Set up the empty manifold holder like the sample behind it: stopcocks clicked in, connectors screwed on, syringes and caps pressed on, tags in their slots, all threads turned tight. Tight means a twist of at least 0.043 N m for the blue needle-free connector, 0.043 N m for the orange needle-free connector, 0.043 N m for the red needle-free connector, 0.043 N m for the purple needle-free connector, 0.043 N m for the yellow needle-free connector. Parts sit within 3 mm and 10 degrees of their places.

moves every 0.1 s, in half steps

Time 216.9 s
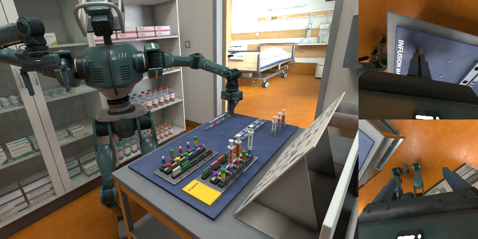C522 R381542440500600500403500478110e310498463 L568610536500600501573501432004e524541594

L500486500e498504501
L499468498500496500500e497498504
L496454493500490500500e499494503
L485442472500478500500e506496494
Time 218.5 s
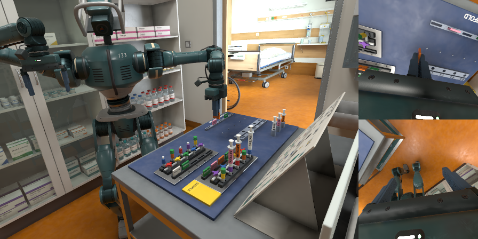C522 R381542440500600500403500478110e310498463 L536588472500600501558499581004e547528545

L441504389497404499500e493472379
L441506389498406501500e481472374
L442506386498408501500
L441512389500414500500
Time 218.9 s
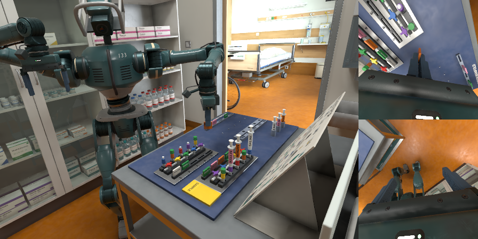C522 R381542440500600500403500478110e310498463 L524589448500600501493499600004e543523519

L442516390499420498500
L446520397497432499500
L451526408498442501500
L460534424498454501500
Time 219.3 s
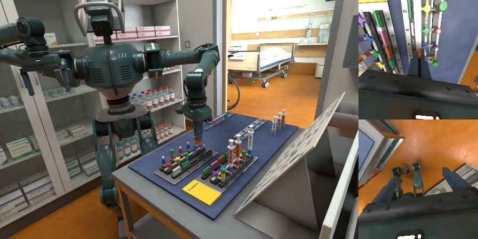C522 R381542440500600500403500478110e310498463 L512594426500600501445499583004e532524496

L468538440500464500500
L482538462499476498500
L492536480497484499500
L497526495
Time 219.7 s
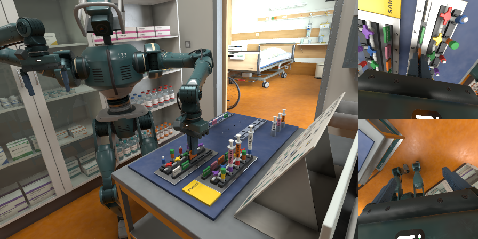C522 R381542440500600500403500478110e310498463 L507602417500600500429500571004e525528487

L499514498
L500506500500500500500
hold
hold
hold
